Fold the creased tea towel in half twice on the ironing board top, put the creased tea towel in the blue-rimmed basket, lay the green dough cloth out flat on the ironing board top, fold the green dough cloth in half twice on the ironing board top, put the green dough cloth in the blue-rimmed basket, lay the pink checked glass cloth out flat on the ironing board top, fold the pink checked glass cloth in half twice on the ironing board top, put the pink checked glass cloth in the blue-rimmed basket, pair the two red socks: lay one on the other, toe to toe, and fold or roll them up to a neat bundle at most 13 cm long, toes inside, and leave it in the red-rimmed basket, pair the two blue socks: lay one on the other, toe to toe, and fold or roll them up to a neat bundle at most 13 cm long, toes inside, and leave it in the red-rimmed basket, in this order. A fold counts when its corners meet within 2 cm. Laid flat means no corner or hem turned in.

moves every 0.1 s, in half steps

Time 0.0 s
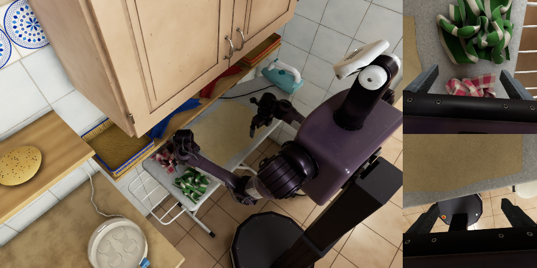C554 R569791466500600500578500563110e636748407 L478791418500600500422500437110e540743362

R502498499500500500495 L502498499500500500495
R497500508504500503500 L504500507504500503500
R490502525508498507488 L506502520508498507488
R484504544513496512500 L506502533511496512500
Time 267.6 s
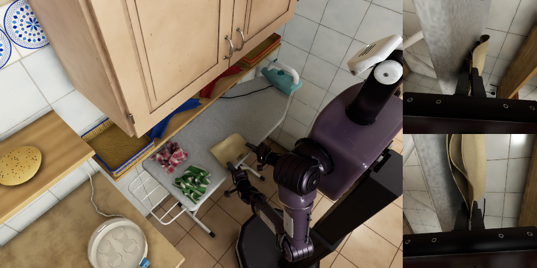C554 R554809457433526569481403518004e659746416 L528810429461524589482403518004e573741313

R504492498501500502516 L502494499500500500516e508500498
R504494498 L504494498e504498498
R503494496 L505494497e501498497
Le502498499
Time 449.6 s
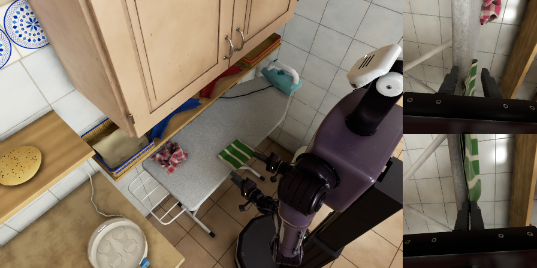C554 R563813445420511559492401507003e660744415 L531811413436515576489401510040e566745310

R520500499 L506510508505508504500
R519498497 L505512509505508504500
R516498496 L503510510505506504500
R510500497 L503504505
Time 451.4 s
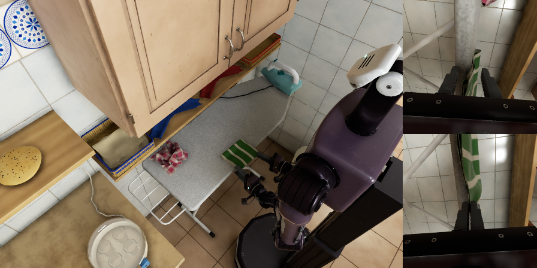C554 R567813445420511559492401507003e663743415 L538813424440510579492401507040e570747322

L509488509
L505484502500500500490
L503480496
L503486496
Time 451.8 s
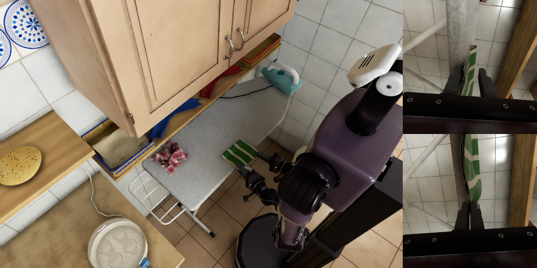C554 R567813445420511559492401507003e663743415 L539810425440510579492401507030e570747321

hold
hold
hold
hold
hold
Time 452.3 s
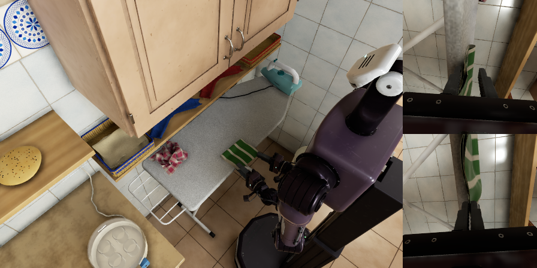C554 R567813445420511559492401507003e663743415 L539809425440510579492401507030e570747320

L500502496501500502490
L500506496501500502480
L501508497
L502510499500502500470
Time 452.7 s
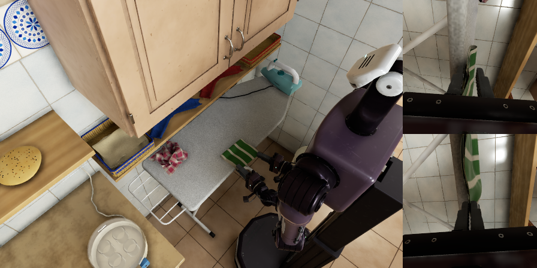C554 R567813445420511559492401507003e663743415 L539811425440510579493400507014e571747321

L502510499
L503508496
L503504496
hold
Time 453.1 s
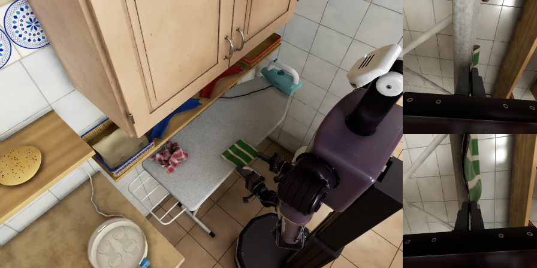C554 R567813445420511559492401507003e663743415 L540813425440510580493400507004e571747323

hold
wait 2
R500492500500500500511
R500484500500500500523
R501484497
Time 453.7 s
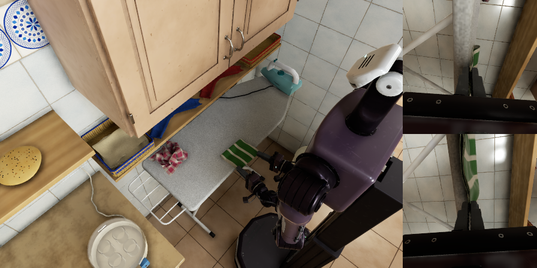C554 R567811445420511559491401507003e664743416 L539813425440510580493400507004e571747323

R499486498
hold
R500496500501500502506
R496500502
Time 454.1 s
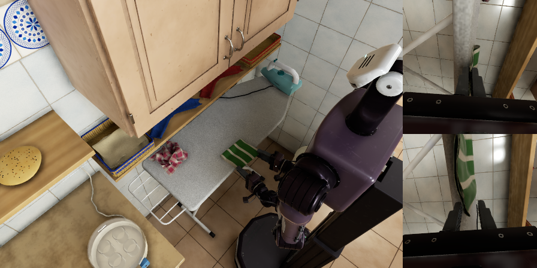C554 R566810446420510559492401507028e665743416 L540813425440510580493400507004e571747323

R493502504
R492500506
R492498506
hold
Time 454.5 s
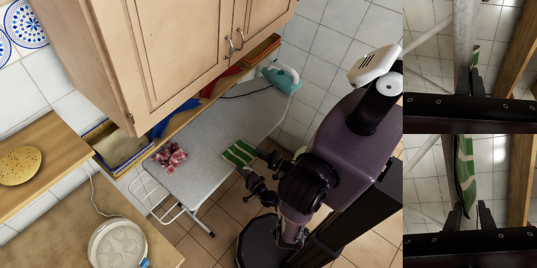C554 R564810447420510559492401507028e664743417 L539813425440510580493400507004e571747323

R500496500
hold
R501498497
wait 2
R501502497500500500490
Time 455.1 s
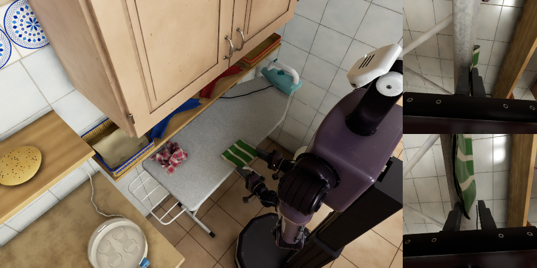C554 R564810447420510559492401507028e664743417 L540813425440510580493400507004e571747323

R501506497500500500481
R501508497
R501508497500500500474
R501508497
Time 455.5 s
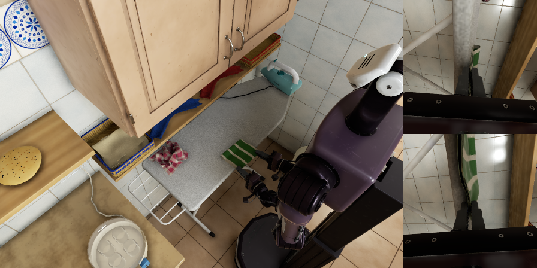C554 R565812447420510559492401507004e662744416 L540813425440510580493400507004e571747323

R501508497
hold
hold
hold
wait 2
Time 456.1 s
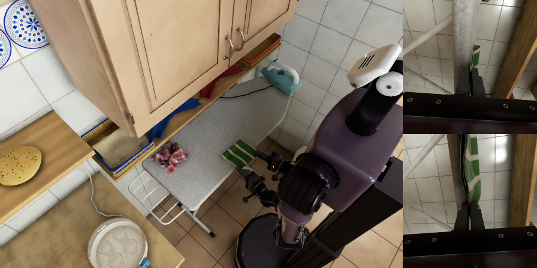C554 R565813447420510559492401507004e661744415 L540813425440510580493400507004e571747323

R498484501499500498500 L496484502499498498500
R492468506 L492468506
R488452511497500499500 L488454511496500497500
R482442514496500497500 L484444513496502497500
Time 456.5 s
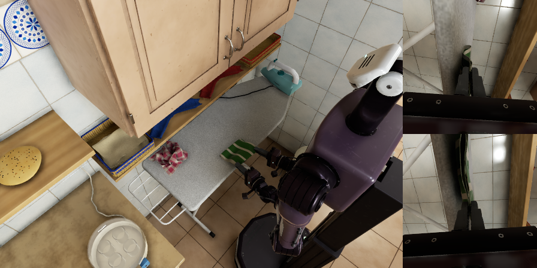C554 R562805449420513559490401508004e666742419 L537805427440513579491401509004e568747318

R479440515495500496500e524484544 L481440516495502496500
R476440519495500496500 L480440517495500496500
R475442522495500496500 L476442519495500496500
R475444522495502496500 L475444522495500496500
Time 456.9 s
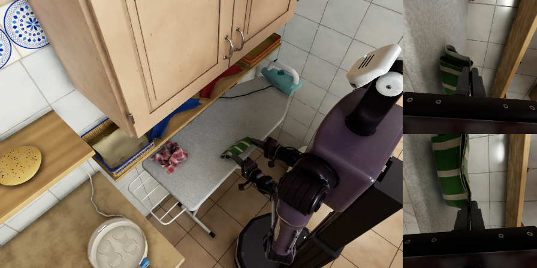C554 R557792454421518559487402512004e671738428 L532792432441518579487402513004e561746312

R473442523495502496500 L475442522495500496500
R472442521495500496500 L475442522495500496500
R472444521495500496500 L474442520495500496500
R472444521496502497500 L475442522
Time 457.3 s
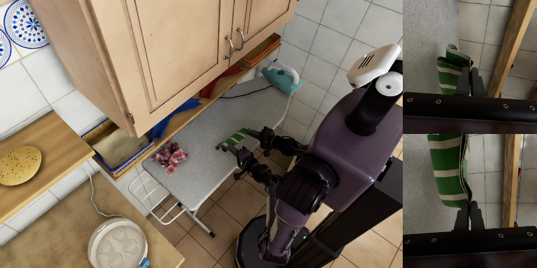C554 R550780459422523559483403516004e672736434 L526779437442523578484403516004e556745311

R475440522 L475442522
R477440521 L474442520
R476440519501502502500 L474440520501502502500
R474440520 L474440520
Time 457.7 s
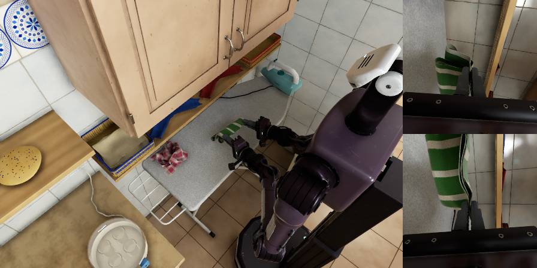C554 R545767464423523560484403516004e670736437 L520766442442522578485402516004e552745313

R474440520502502504500 L473440518501502502500
R475444517 L474442520
R480452514 L480452517501500502500
R488464511501500502500 L486464512
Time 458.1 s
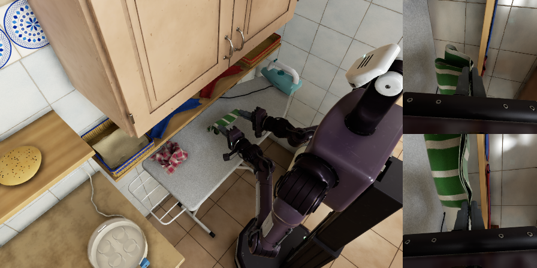C554 R539755468423521560485402515004e667736440 L515755446442521579486402515004e549745316

R494478505 L495480503
R499492498 L499492498
L501498497
hold
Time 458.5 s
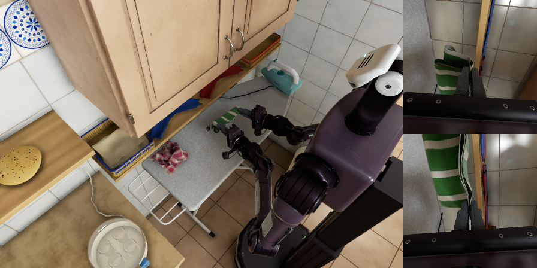C554 R539754469423520561486402515004e666736440 L514754447442521579486402515004e548745317

hold
B500501500
B500506500
B500515500
B499526500
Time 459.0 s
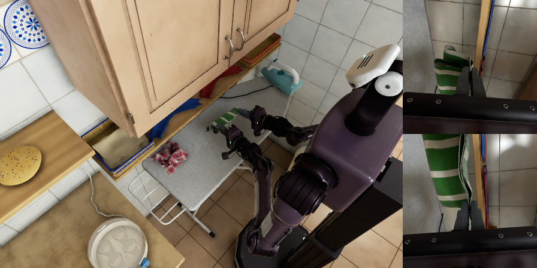C554 R538754468423520560486402515004e664736438 L513754446442521579486402516004e546745315

B499535500
L495498489502502499500 B499544499
B499551499
B499555500
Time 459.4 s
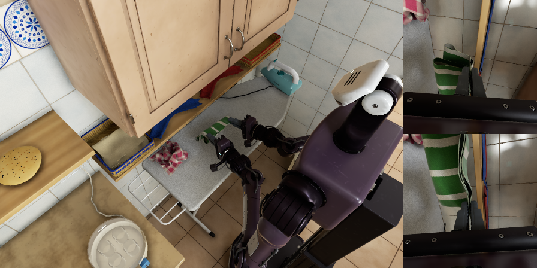C554 R525754452423520561486402515004e652737423 L500754430443520579486402515004e533745300

B499558500
B499561499
B499561499
B498559500
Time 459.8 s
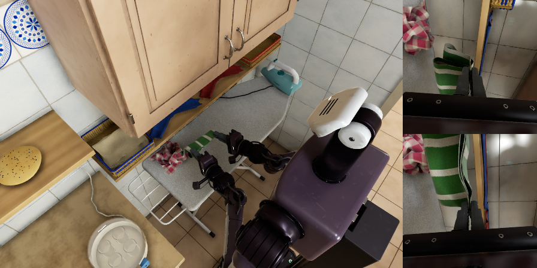C554 R507754432423520561486402515004e635736403 L483754411443520580486402515004e516745280

B498556500
B499551499
B499544499
B499537500
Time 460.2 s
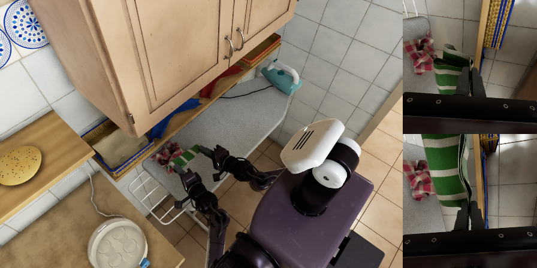C554 R492754414423520561486402515004e620736386 L467754392443520580486402515004e500745263

B500528500
L505498502 B500518500
B500508500
hold
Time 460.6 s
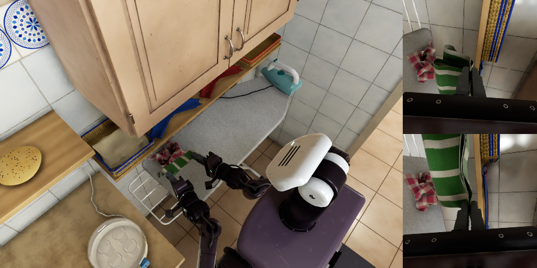C554 R486754408423520561486402515004e614736379 L461754386443520580486402515004e495745256

hold
hold
hold
hold
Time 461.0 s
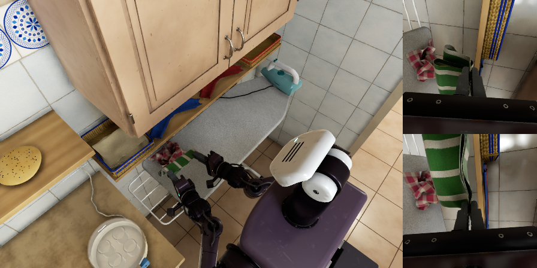C554 R487754409423520561486402515004e614736379 L462754387443520580486402515004e495745256

hold
hold
hold
hold
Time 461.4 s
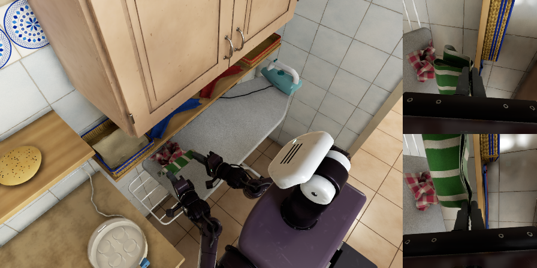C554 R486754408423520561486402515004e614736379 L462754386443520580486402515004e495745256

R497490490 L499490489
R493480481501498502500 L494480480501498502500
R489470474 L491472473502496504500
R487464471504498503500 L488464468502494504500
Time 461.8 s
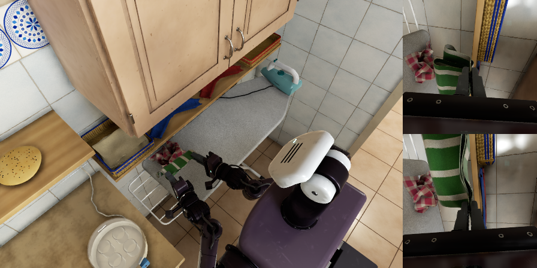C554 R485750405423520560487402515004e613737378 L461750383442519579487402514004e494745253

R482454469504498503500 L483456466504494503500
R477448469504496503500 L480450465504494503500
R474446471505496504500 L477448467502492504500
R475446472505496504500 L477446472503492505500
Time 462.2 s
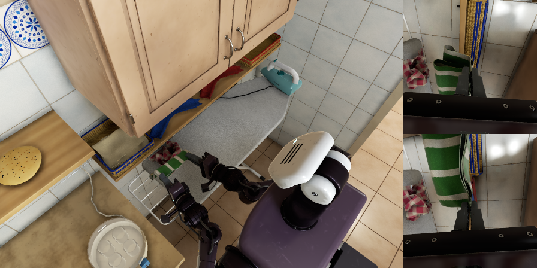C554 R480739399421516559489401511004e607740376 L456739376437516576488401511004e493743249

R474442475505498504500 L474444475505494504500
R473442478505498504500 L473440478505494504500
R469436482505498504500 L471436483503494505500
R468432490505500504500 L466432490504496507500
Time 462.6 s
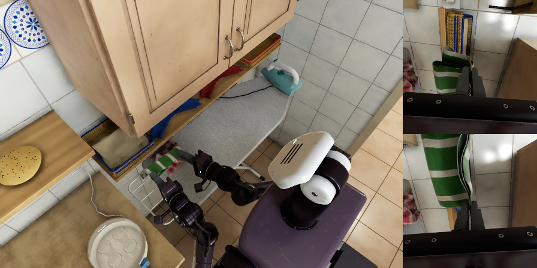C554 R473726394419511558491401508004e598744373 L450726372433512574491401508004e490743249

R464434496505500504500 L462434497505496506500
R461440502505500506500 L462440499505496504500
R462454506504500507500 L462452506505496504500
R463466507503500505500 L463466510505496504500
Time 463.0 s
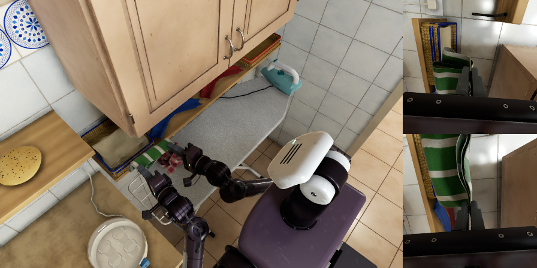C554 R464714395419506558495400504004e585745371 L441714372431507572495400505004e485742253

R461478515 L461478515503498505500
R458488524501500502500 L457486522
R453490531 L453492531501498502500
R449492537501498502500 L450494539
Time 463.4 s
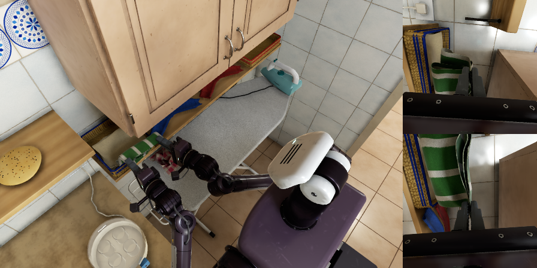C554 R454710400419505559497400503004e575744373 L430710377429504571497400503004e480741259

R448494544 L448494544
R448496547501500502500 L447492545501500502500
R450496543 L450494543
R452496542 L451498541500500500500
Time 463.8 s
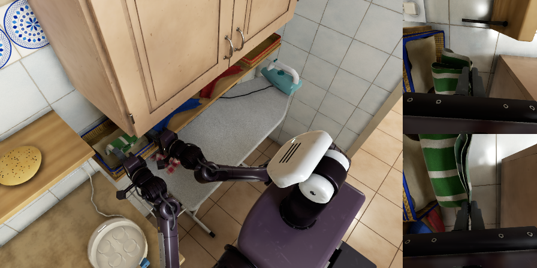C554 R441710410419504559497400503004e567741377 L417710387429504570497400503004e475739268

R454498541499500498500 L454500541499500498500
R453500544 L453500544
R452500547499498498500 L454500546497500499500
R454502546496498497500 L454502546496500497500
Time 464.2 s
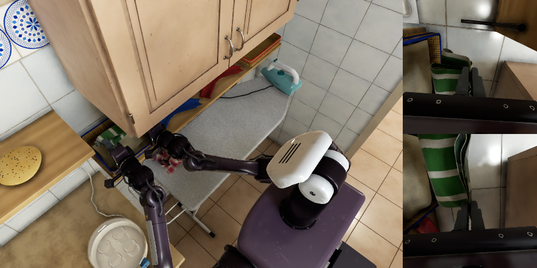C554 R430710420419505558496400504004e558736380 L406710398429505570496400504004e471736278

R457504544 L456502545
R460504541499500498500 L460502541496500497500
R463504537495500494500 L464506536495500494500
R467506532491500491500 L467508532491500491500
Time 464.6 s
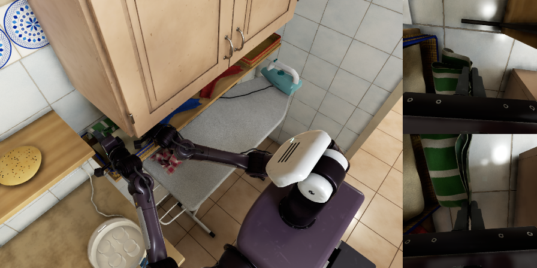C554 R419711430419510558493400507004e549731382 L396711407429510570493400507004e467731289

R469514532486500487500 L468514530486500487500
R470522529485500483500 L470520529485500483500
R476526523484500481500 L476526523484500481500
R484528517481500480500 L483528515481500480500
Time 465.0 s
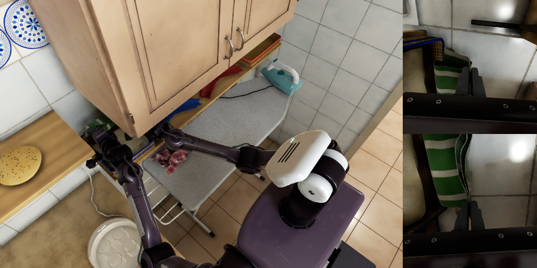C554 R412716437421526556481403517004e541724383 L388716414431526568481403517004e465725298

R495524507481500480500 L495526507481502480500
R503522501484500481500 L501522502484502481500
R504520500485500483500 L504520498486500485500
R504516498486500487500 L504516498486500487500
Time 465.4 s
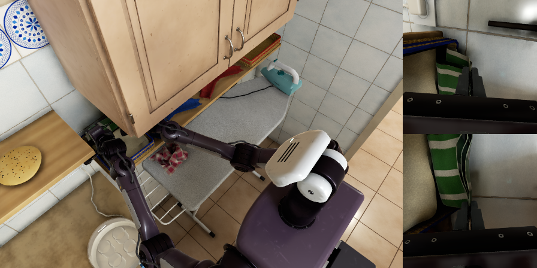C554 R411722438426543552468410530004e536720383 L387722415436543564468410529004e464722303

R504514498490500489500 L504514498489500488500
R504510500494500492500 L504510498492500493500
R505504497495500496500 L504504498495500496500
R505500497
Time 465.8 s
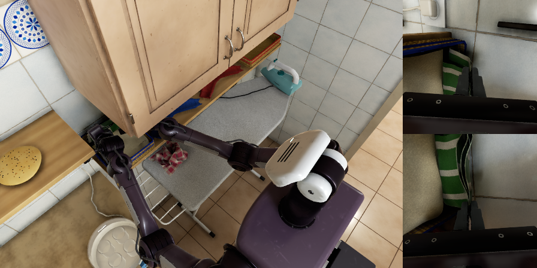C554 R411725438429551549463414535004e534718383 L387725416439551561462414535004e464720305

hold
R504498498
hold
hold
R504496500
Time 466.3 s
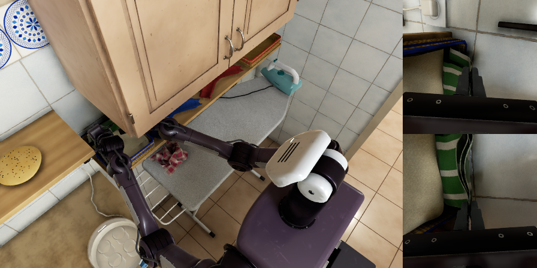C554 R411725438429551549463414535004e534718383 L387725415440551561462414535004e464720305

hold
hold
R506498499
hold
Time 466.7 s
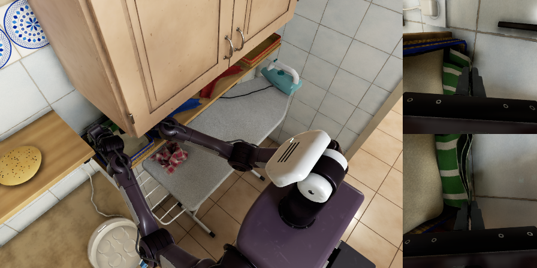C554 R411725438429551549463414535004e534718383 L387725415440551561462414535004e464720305

hold
R504500500499500498500 L503500496497500499500
R507510496494500492500 L505510493493500495500
R511520490489500488500 L511518490489500488500
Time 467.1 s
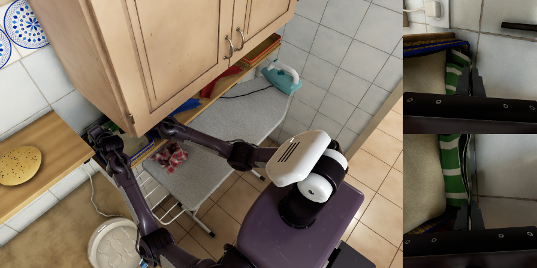C554 R412726438431555547459417538004e534718383 L388727415441555559460417538004e464720305

R515526486486500485500 L515526486485500483500
R520530483482500482500 L520528483484500481500
R524528481484500481500 L525528478485500483500
R527526477485500483500 L528526475486500485500
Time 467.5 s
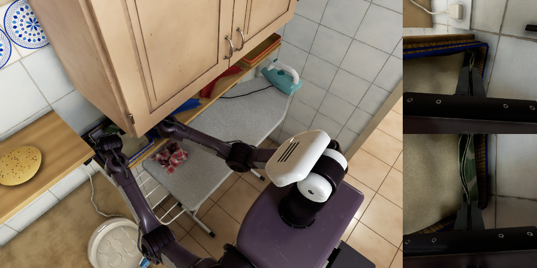C554 R415733434439569540449428547004e532717382 L392733411449569552450428547004e466720307

R529524474486500487500 L528524475486498487500
R529522474490500489500 L530522476489500488500
R530518476493500490500 L529518474491500491500
R530516476493500490500 L528516475491500491500
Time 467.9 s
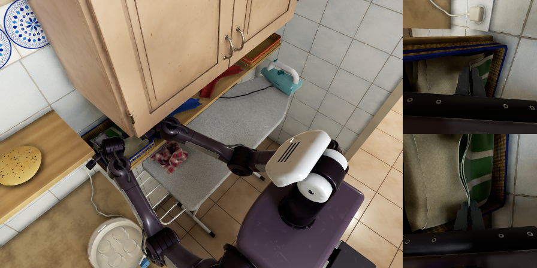C554 R421738429445576534443436552004e534720379 L397738405455577546444436552004e468722306

R528514477492500493500 L527514477492500493500
R524510481493500495500 L524510481495500494500
R514506488 L514506488
L506500495
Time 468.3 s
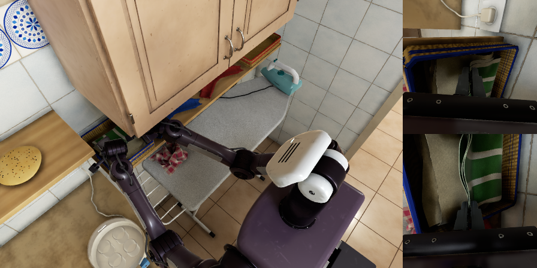C554 R425740425447579531441439554004e536723378 L401740402458580544441440554004e470725305

hold
hold
hold
hold
L504496498
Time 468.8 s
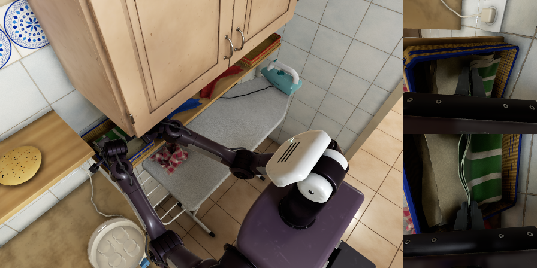C554 R425740425447579531441440554004e536723378 L401740402458580543441440554004e470725305

L505496497
hold
hold
hold
R513498491 L510498493
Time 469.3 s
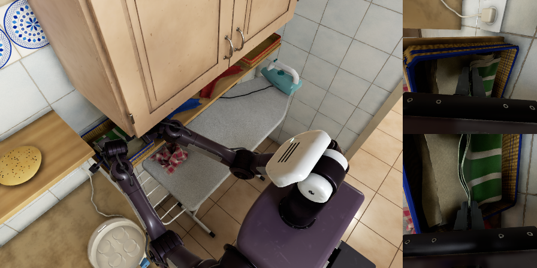C554 R425740425447579531441440554004e536723378 L401740402458580543441440554004e470725305

R520498483 L516498487
R516498487 L515498490
R508498494500500500510 L509496495500500500510
R505492497500500500508 L504494495499500498508
